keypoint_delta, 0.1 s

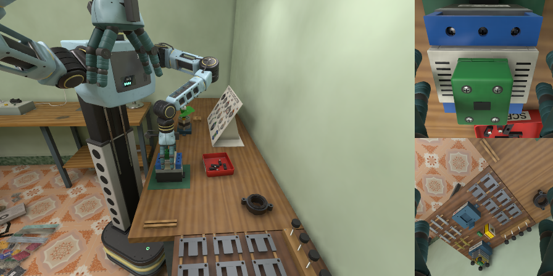R -163 75 412, 0 100 0, 58 0 81, 112, tips 19 -66 131, 19 66 131, -19 66 132, -19 -66 131. L -155 479 691, 1 100 -1, -7 1 100, 112, tips 18 65 131, 19 -64 131, -19 -64 131, -19 63 131. Base. Camera 582, 1 48 88, 100 -3 0

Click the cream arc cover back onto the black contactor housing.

R500500500t500500500r500501500 L500500500t500502501i500498500m500498499r500503499 B500500500
